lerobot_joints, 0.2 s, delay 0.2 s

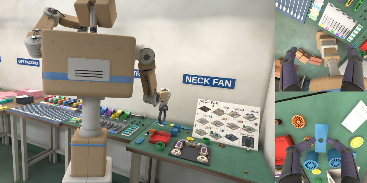R joints 18 12 38 72 -26 -94 28, 359 -504 67, 1 0 -100, 75 -66 1, 27, tips 0 -22 145, 0 21 146. L joints 132 5 -112 85 -77 43 -104, 393 116 458, 0 0 -100, 0 -100 0, 126, tips 0 75 146, 0 -74 147. Torso joints 660. Base. Camera -1006 -120 558, 98 -13 -18, -12 -99 7
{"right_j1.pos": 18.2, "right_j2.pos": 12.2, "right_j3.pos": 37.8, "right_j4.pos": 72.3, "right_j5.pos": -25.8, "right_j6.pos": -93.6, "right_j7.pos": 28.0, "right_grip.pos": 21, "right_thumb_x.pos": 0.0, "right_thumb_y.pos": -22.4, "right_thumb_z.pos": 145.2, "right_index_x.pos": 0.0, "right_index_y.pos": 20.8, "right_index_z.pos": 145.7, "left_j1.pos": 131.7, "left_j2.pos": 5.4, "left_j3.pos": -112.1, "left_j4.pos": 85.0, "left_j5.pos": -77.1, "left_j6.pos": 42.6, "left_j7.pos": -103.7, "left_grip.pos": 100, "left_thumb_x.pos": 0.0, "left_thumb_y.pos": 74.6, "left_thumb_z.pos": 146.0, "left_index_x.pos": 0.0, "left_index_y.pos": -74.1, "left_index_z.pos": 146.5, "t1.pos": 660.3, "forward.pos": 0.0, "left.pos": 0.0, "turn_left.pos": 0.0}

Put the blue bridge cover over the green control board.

{"right_j1.pos": 12.5, "right_j2.pos": 8.5, "right_j3.pos": 57.6, "right_j4.pos": 85.6, "right_j5.pos": -33.3, "right_j6.pos": -100.8, "right_j7.pos": 13.1, "right_grip.pos": 9, "right_thumb_x.pos": 0.0, "right_thumb_y.pos": -10.3, "right_thumb_z.pos": 141.2, "right_index_x.pos": 0.0, "right_index_y.pos": 3.2, "right_index_z.pos": 139.3, "left_j1.pos": 131.7, "left_j2.pos": 5.3, "left_j3.pos": -112.1, "left_j4.pos": 84.9, "left_j5.pos": -77.1, "left_j6.pos": 42.6, "left_j7.pos": -103.8, "left_grip.pos": 100, "left_thumb_x.pos": 0.0, "left_thumb_y.pos": 74.6, "left_thumb_z.pos": 146.0, "left_index_x.pos": 0.0, "left_index_y.pos": -74.1, "left_index_z.pos": 146.5, "t1.pos": 660.3, "forward.pos": 0.0, "left.pos": 0.0, "turn_left.pos": 0.0}
